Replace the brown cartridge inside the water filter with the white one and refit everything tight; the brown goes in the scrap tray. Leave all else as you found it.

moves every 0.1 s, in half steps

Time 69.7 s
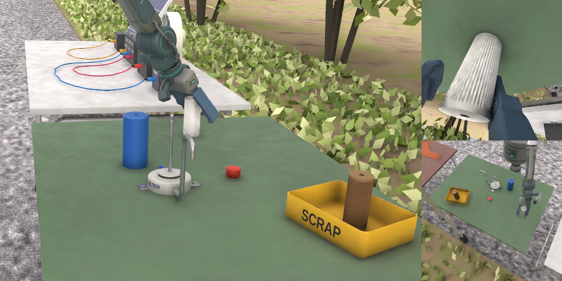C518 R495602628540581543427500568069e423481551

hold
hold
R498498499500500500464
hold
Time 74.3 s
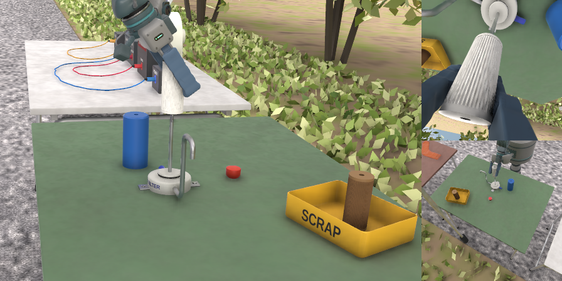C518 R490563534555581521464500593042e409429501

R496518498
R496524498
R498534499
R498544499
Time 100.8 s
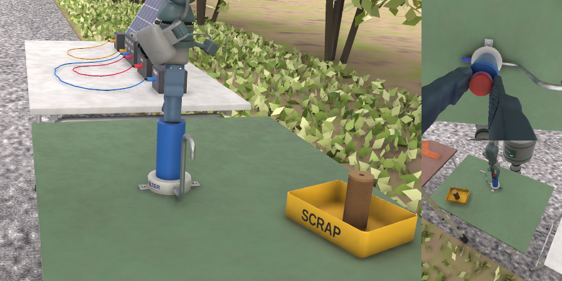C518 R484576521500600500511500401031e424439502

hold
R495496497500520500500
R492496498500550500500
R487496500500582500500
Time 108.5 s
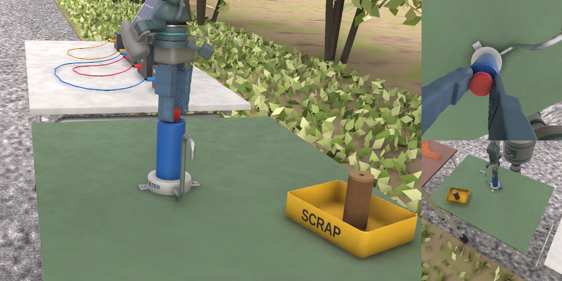C518 R482576522501600500440501420031e422438502

R486498509499620502500
R489498512499622502500
R492498514499622502500
R495498513499622502500
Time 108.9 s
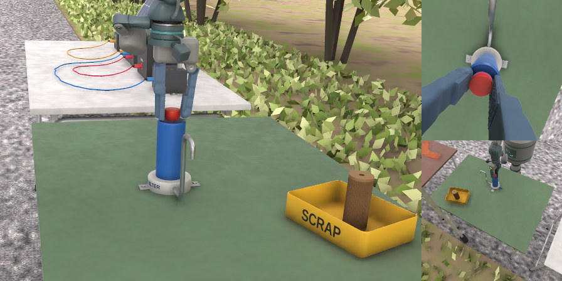C518 R480576525501600500400501496031e422438504

R500498513499622502500
R502498513500622500500
R505498512500622500500
R509498509500622500500
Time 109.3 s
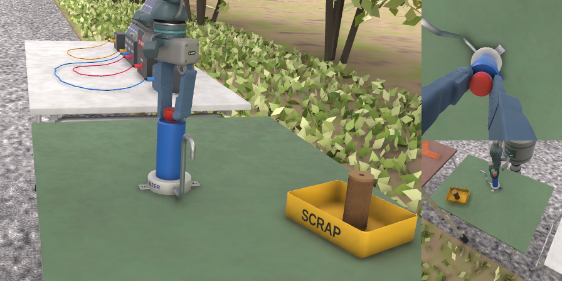C518 R481576528500600500434501575031e422439505

R511498506500622500500
R512498502500622500500
R513498500500622500500
R514498496498622499500
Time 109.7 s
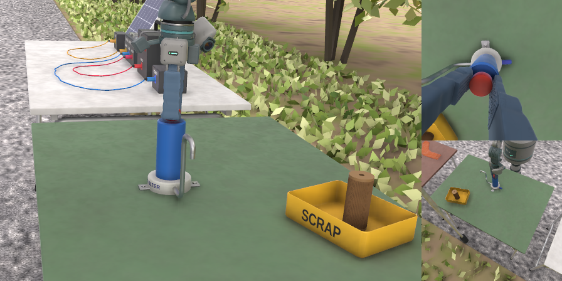C518 R484576529500600500505500600031e424441506

R513498493498622499500
R510498490498622499500
R509498487498622499500
R506498485498622499500
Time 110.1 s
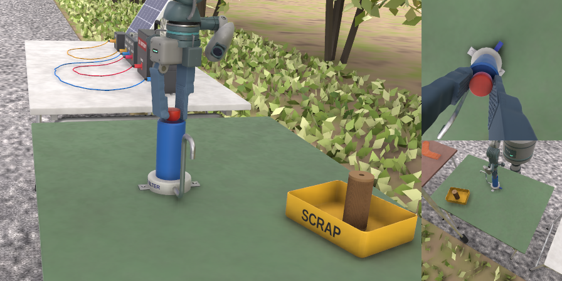C518 R487576527500600501587499550031e425442505

R502498483497622501500
R499498481497622501500
R496498482497622501500
R492498482497622501500
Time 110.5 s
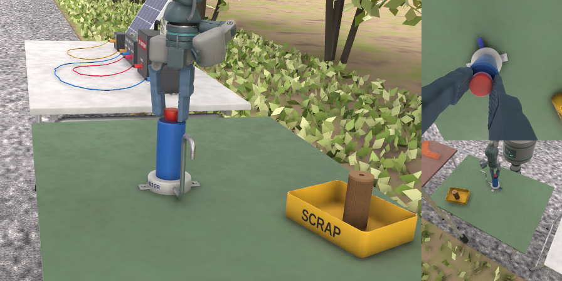C518 R488576524501600501593499464031e425441503

R490498485496618503500
R489498487498602504500
R489498492499578502500
R494498494500544500500
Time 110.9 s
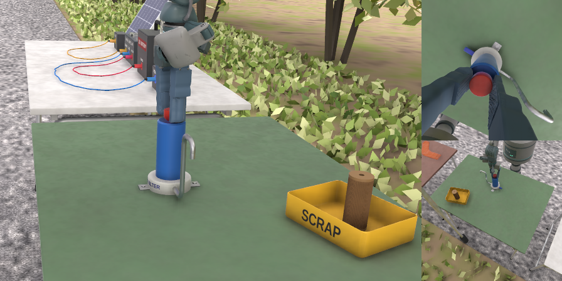C518 R486576522501600500551500414031e425440502

hold
hold
R498498499500500500516
hold
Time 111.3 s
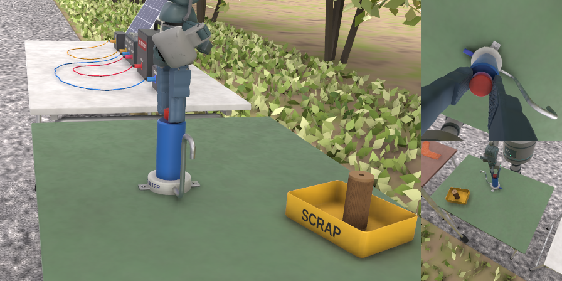C518 R486576522501600500549500413031e424440502

hold
hold
hold
R501498498500480500500
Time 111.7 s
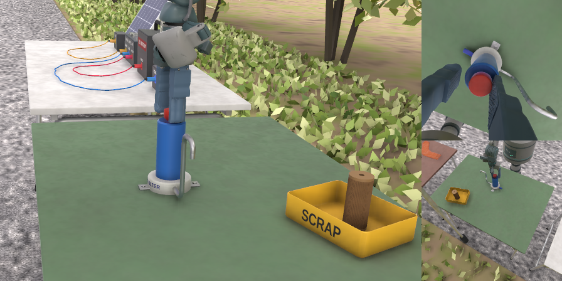C518 R486576521500600500550500413047e425440502

R508498498500450500500
R515498501500418500500
R515498510502396501500
R509498516502382501500
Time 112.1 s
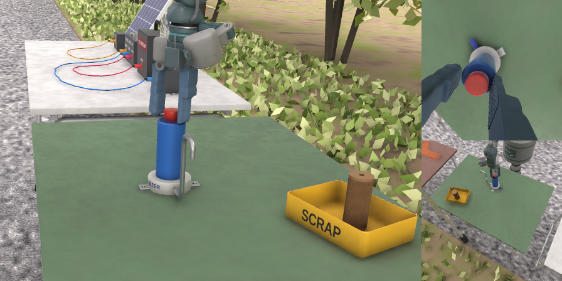C518 R489577523500600500591500459047e426442502

R503496520501378498500
R498496521501378498500
R493496521501378498500
R490498519502378501500
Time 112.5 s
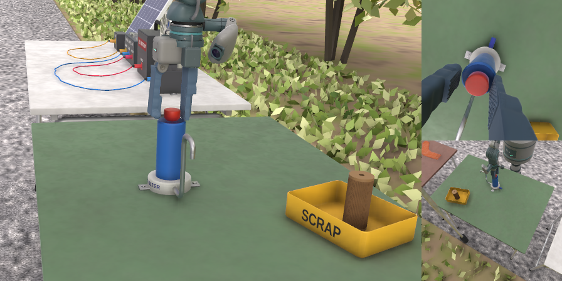C518 R488576527500600500589500546047e426442505

R484498517502378501500
R482498513503378499500
R479496509503378499500
R478496504500378500500
